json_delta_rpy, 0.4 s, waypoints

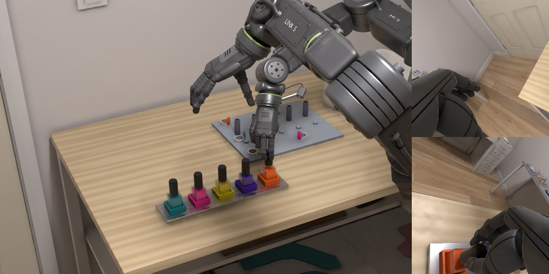R 449 -134 92, 0 -2 -100, -10 99 -2, 13, tips 12 26 104, 20 51 105, 4 53 104, -8 36 47, -18 35 43. L 432 216 413, 0 0 -100, -93 -38 0, 81, tips 13 10 103, 18 -89 104, 3 -90 105, -11 -90 102, -24 -88 86. Base. Camera 35 1256 993, 33 -80 -51, -93 -36 -4

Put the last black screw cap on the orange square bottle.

{"right": {"position": {"x": -1.0, "y": 2.9, "z": -1.1}, "rotation": {"roll": 0.6, "pitch": 0.1, "yaw": -41.3}, "grip": 0.00, "thumb": {"thumb_x": 2.2, "thumb_y": 13.5, "thumb_z": -4.0}, "index": {"index_x": -0.9, "index_y": -6.2, "index_z": -2.0}, "middle": {"middle_x": 0.1, "middle_y": -5.5, "middle_z": -1.6}, "ring": {"ring_x": -0.2, "ring_y": -0.7, "ring_z": 0.6}, "little": {"little_x": 0.5, "little_y": -0.5, "little_z": 0.4}}, "left": {"position": {"x": 1.1, "y": 0.5, "z": -0.4}}, "base": {"forward": 0.1, "left": 0.0, "turn_left": 0.0}}
